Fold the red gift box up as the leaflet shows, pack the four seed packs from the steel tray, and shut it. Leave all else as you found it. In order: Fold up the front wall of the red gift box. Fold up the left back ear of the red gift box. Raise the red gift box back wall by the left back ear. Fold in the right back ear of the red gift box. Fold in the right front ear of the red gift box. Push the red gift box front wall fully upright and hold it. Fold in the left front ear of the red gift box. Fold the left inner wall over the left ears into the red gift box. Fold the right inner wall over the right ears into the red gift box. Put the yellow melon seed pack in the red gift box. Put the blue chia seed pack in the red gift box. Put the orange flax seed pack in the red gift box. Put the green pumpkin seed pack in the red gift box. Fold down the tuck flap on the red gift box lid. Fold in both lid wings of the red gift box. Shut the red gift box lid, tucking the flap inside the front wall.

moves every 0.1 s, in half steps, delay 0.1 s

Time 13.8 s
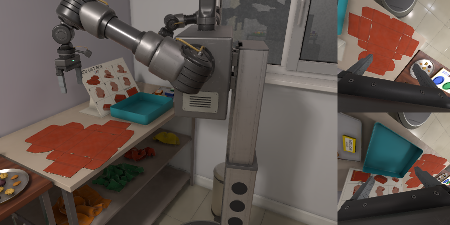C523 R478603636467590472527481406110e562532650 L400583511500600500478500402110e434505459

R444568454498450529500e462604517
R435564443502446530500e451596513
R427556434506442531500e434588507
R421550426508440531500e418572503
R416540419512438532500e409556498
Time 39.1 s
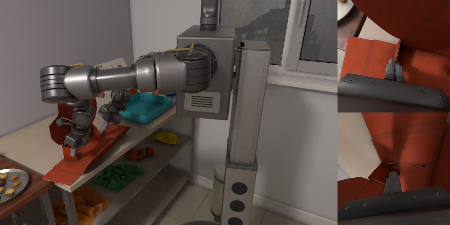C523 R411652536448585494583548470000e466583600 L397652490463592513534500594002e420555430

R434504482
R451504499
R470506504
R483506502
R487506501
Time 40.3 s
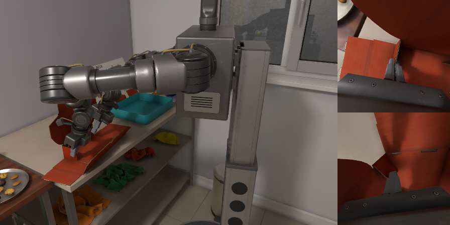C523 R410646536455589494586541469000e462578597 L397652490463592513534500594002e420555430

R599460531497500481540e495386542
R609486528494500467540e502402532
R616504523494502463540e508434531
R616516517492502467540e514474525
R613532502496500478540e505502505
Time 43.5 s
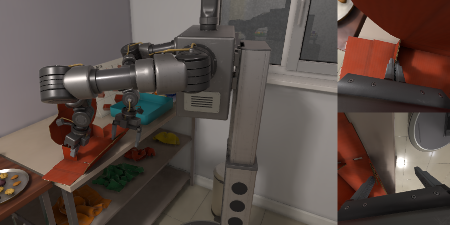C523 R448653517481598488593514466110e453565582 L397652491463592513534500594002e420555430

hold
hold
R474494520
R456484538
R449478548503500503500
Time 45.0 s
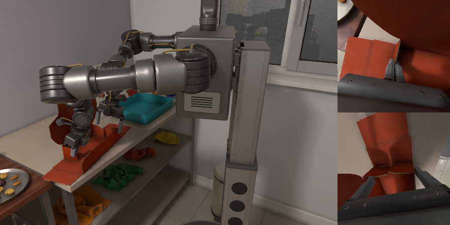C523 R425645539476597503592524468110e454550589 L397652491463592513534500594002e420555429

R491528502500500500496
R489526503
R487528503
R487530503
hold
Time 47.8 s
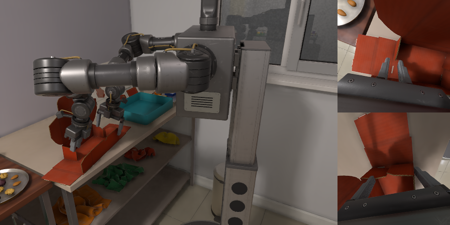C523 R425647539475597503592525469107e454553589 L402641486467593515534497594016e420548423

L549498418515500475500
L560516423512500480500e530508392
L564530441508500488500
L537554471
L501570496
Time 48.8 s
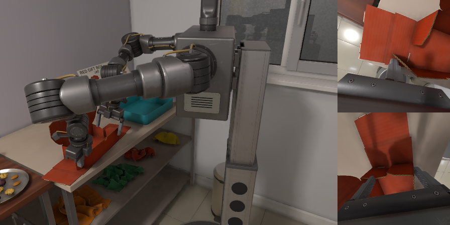C523 R425647539475597503592525469107e454553589 L409652473484596524532482593000e425556401

L473504577494502486500e478492596
L497504580494504484500e484498597
L518504578494504484500e491502587
L540508581497504487500e495508571
R487528503 L562508592503504488500e498514562
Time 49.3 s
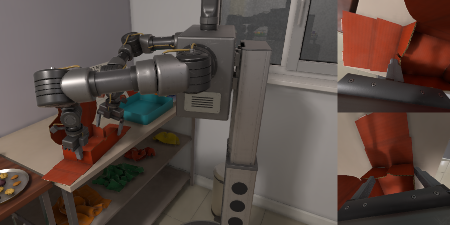C523 R425647539475597505592525469108e454553589 L406652485495599516531486594000e421554422

R487528503 L563512567
L537502523
R488528505 L516506494
hold
R488528505
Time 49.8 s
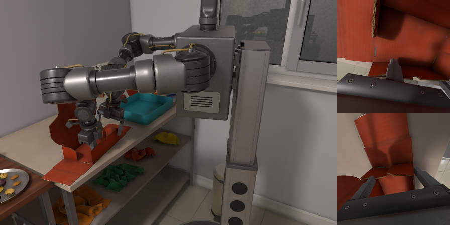C523 R425648539475597503592525469108e454553589 L418652498499598519533483593000e420556431

L487500494499500498500
L455478483
L427452465501500498540
L428436445500500500540
L443444426501500504540
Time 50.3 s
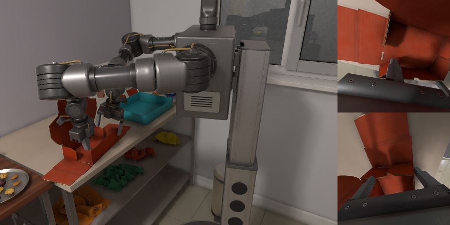C523 R425648539475597503592525469108e454553589 L408643491500598518533483593005e420549424

L444474410502498509540
L435510403500498508531
L432538400496500501500e510504447
L439556406490502491500
L450576424489502487500
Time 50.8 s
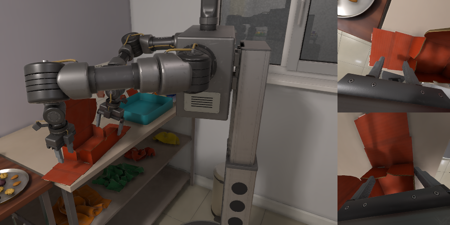C523 R425648539475597503592525469108e454553589 L396643468496598517533485593050e423547409

L465584447489502487500
L479560471
L488524492497500497500
hold
hold
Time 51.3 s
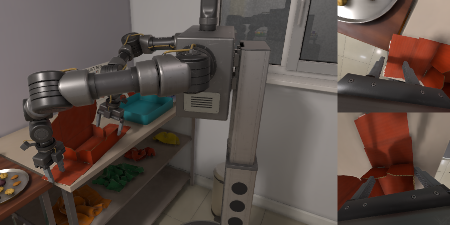C523 R425648539475597503592525469108e454553589 L391655459503599512533488594050e422554411

L493506502
hold
L493508504
L492508506
L490508506
L491506504501500498500
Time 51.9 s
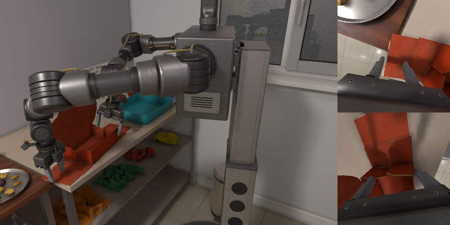C523 R425648539475597503592525469108e454553589 L391655459503599511533488594050e422554412

hold
hold
L493518502
L495530505
L495530505
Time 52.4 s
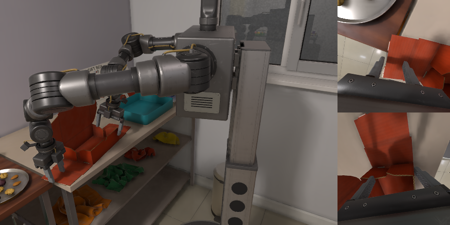C523 R425648539475597503592525469108e454553589 L391657460504599512533488594050e422556413

L495520505
L495512511
L499508518
L499506518
L500504516
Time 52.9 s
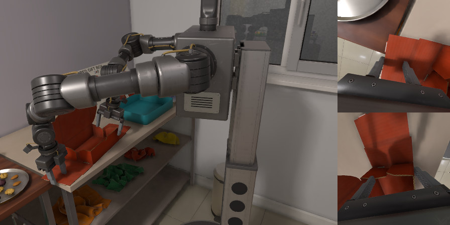C523 R425648539475597503592525469108e454553589 L391660461503599511532488594051e422557415

L500500516
L499496518
L500490516
L500484516
L500478516
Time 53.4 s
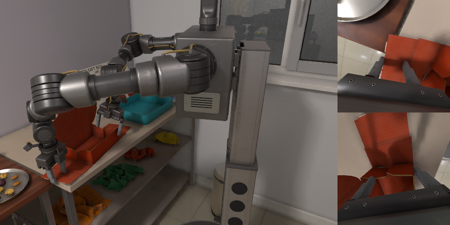C523 R425648539475597504592525469108e454553589 L391657461503599510532490594051e422556415

L499474518
L499470518
L501470521
L501474521
L501480521
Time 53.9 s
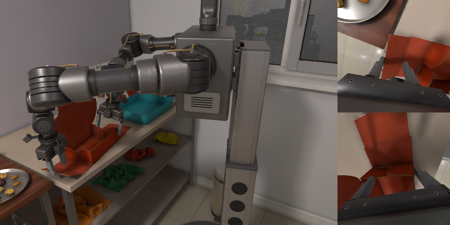C523 R425648539475597504592525469108e454553589 L392649463503599511533489594051e422551414

L502486523
L503488526
L503492528
L501494519502500499460
L489494489502500499460
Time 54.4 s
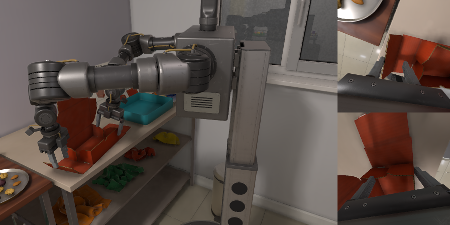C523 R425648539475597504592525469108e454553589 L394644468503599511533489594051e421548415

L477494454502500501460
L469512433503500503460
L469536431505500504467
L476564446505498504500e510528463
L483574464e507536483
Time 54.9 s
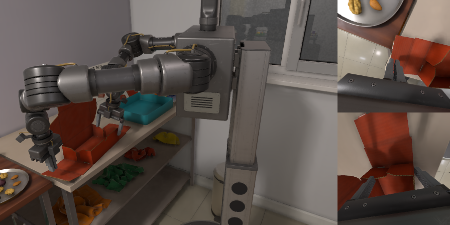C523 R425648539475597503592525469108e454553589 L389647455500599514533487593000e424548406

L490554483
L493524496
hold
hold
hold
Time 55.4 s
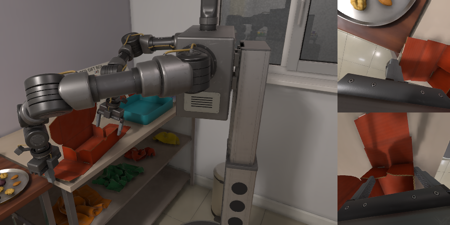C523 R425648539475597503592525469108e454553589 L389655451499599515532486594000e425554404

hold
L493516502
L496524505
L499524512502500499500
L501512519505500497500
L501498519516500496500
L499486520527498493500
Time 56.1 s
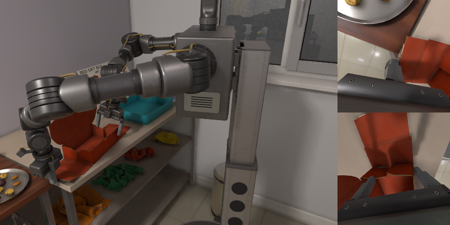C523 R425648539475597503592525469108e454553589 L390658454500598517532484593000e425556403

L501478527536498491500
L505476535538500492500
L507480541539500492500
L508484546536498495500
L507490543527496499500
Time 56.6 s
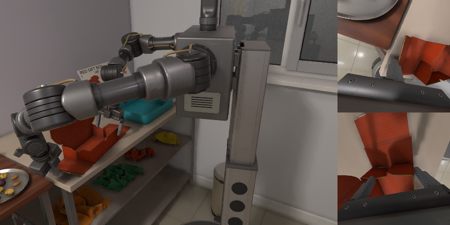C523 R425648539475597504592525469108e454553589 L392652459504590544530457585000e429558393

L507498541516494502500
L504522532505494505500
L501540525497496510540
L495536505497496512540
L489520489499494510540
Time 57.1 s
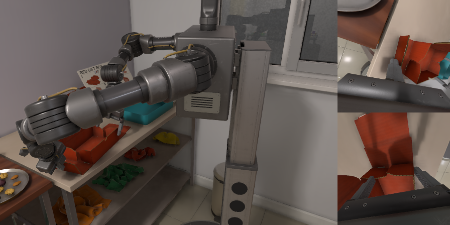C523 R425648539475597504592525469108e454553589 L395653466497585553528449581000e432564389

L488486492506492510540
L499470512509492511540
L505466535513492512500
L510470546513490514500
L511478551515488514500e510508486
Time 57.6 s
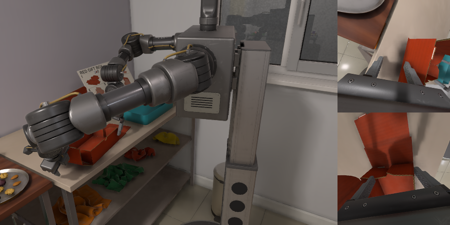C523 R425648539475597504592525469108e454553589 L394648467486580558528448580062e436563382

L512482555515488514500e508516492
L513490558512488516500e503524503
L513496559508488517500
L505504564506488514500
L496508569504492509500
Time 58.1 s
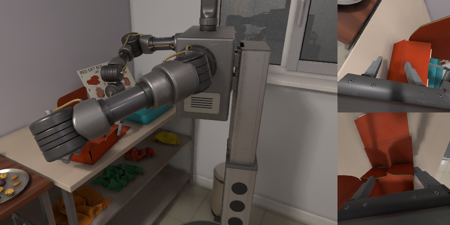C523 R425648539474597503592525469108e454553589 L399643480467570563527443578062e437568381

L484514572503496505500
L479526577497500503491
L477544562476500506500
R490528506 L475552539455500513485
L480546511441500517500e454472608
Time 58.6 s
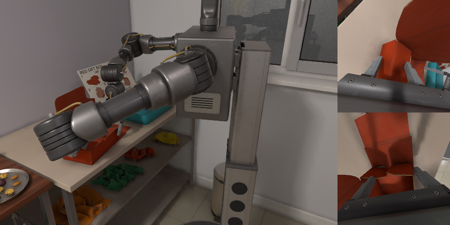C523 R424648538474597504591526469108e454553589 L398645494460569560528447580058e432574394

L484540512441502519497
L484534506441500519500
R490526506 L485530500441500519500
R491516504 L485522494441500519500
R493504502501498498500 L485522488443500518487
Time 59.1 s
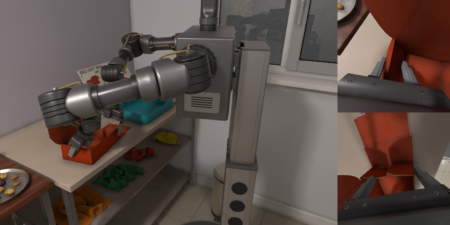C523 R424648538474597503591526468108e454553589 L396651495446582522533496594045e423568423

R493502502 L484518483461500512500
R493502504 L488514491482500505490
L488512491494500500490
L491512495498500499490
L490510497498500499490
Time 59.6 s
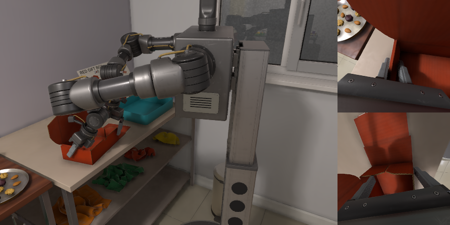C523 R424647538475597503592525469106e454553589 L394652491439580501532523592021e422567437

L492512500
L492512500495498503493
hold
L492512498
hold
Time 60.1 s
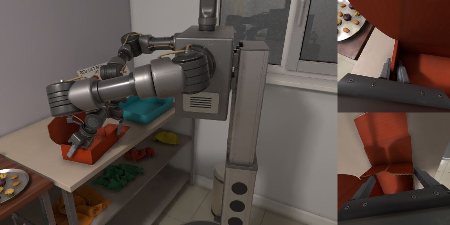C523 R424647538475597503592525469106e454553589 L394652491440580503533521592017e422567435

hold
hold
hold
L492520500493496502500
L490528499
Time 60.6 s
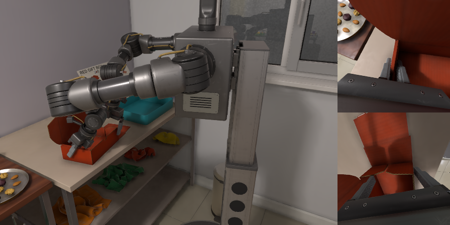C523 R424647539475597503592525469106e454553589 L394652491440580504533521592017e422567435

L490534499498496499500
R496502501500500500504 L490540499504496499500
R496492501 L489546501507496498500
R498476501501498498460 L490550499507498498500
R505456514501488498460 L492552500504498495500
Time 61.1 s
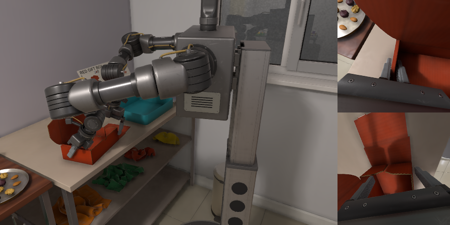C523 R425646538474597503592526469110e454552589 L394652491441580509532514594015e422568430

R507446529502474499460 L492552500503500497500
R501464535507454498460 L490550499504500501500
R493492533511438499470 L490548499503502503496
R490512530511430497500e519490538 L488546499500502506490
R487514532511426499500e517490536
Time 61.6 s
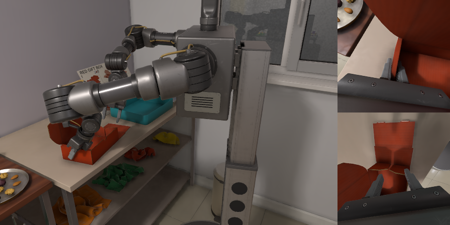C523 R428636544474597500597526499051e457544598 L394655491447584512531506595012e423568427

R488512530511430499500 L486544498497504512503
R490510520506456500500
hold
R491504502501498498500
hold
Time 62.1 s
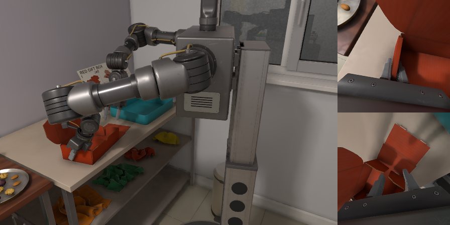C523 R427638550475597495587524543050e460543604 L395656491449585513533505594013e423568426

hold
hold
L493506502501500498500
hold
hold
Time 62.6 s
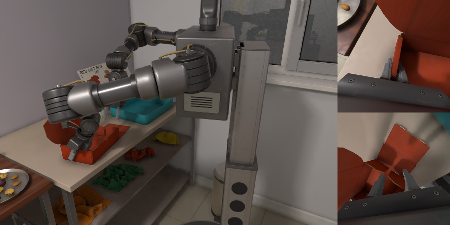C523 R427638550476597495587524543050e460543604 L395656491452587512533506594013e423568426

hold
hold
R502502501500498500500 L499508498500500508500
R505502505502486501500 L498520493502500517500
R509502513504470501500 L498532491502500523500
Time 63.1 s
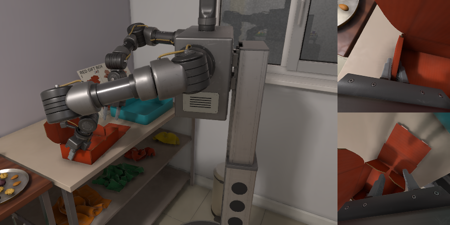C523 R426638550476597495587524544050e460543604 L394655492451586512533505594013e423568426

R505504520508450500500 L503536488501498521500
R499508525510436501500 L505538489500500515500
R492512529511428499500
R495514532509430496500e513492520 L503540490
R500522546507442491500 L502538492502500515497
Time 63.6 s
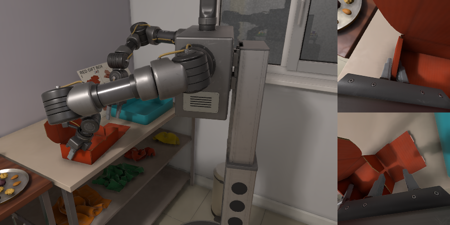C523 R427640556480597491554519582050e464541611 L393655492447584512532507594013e423569426

R506538562504456486500 L502536492503500518496
R510568569501474482500 L502536492503500518509
R509584565499488481500 L502536492
R508564539500498485500
R501524513
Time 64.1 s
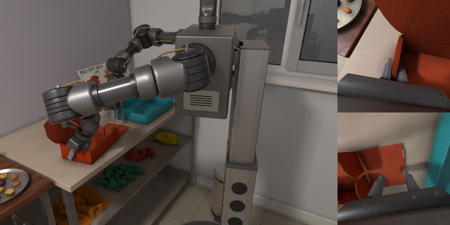C523 R430652571494599488531513594050e467547615 L393655491447584511532507595013e423569426

hold
L502534492503502519490
hold
R496502499500500500500
hold
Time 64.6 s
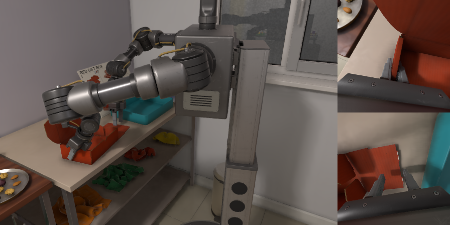C523 R430655572496599488532512594050e467549615 L393655491447584512532507595013e423569426

L501536490494502521503
hold
hold
hold
hold
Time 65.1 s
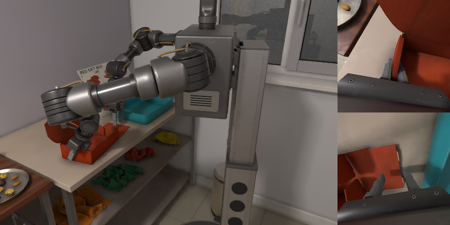C523 R430655572496599488532512594050e467549615 L394655491448585513531505595013e423569425

R497500497
R499500496
R499500496
hold
L497536495503500519500
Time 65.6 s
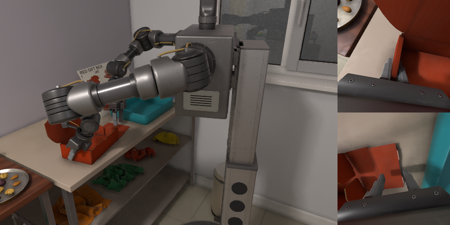C523 R431655572496599488532512594050e468549615 L394655491448585512532507594013e423569426

hold
L497536495503500519513
R490514499
R482528497 L499536498
R485528496
R487518494
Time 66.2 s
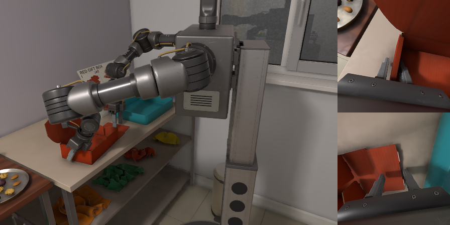C523 R429658571496599488532512594050e466552613 L394655491448585511532508595026e423569427

R491510489
R492506483
R489506478
R489504478
R489500478
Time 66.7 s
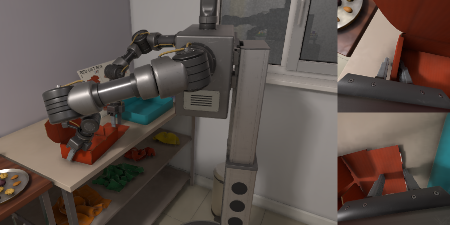C523 R428659571497599490532510594051e465553612 L394655491448585511532508595026e423569426

R489496478
R491488481
R491480481
R491474481
R489470478
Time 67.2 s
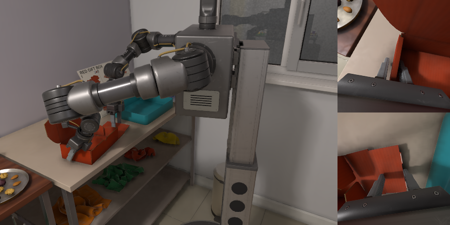C523 R428656570497600491532510594051e465551611 L394655491448585511532508594026e423569426

R489466478
R487464478
R488468476
R488474476
R488480474
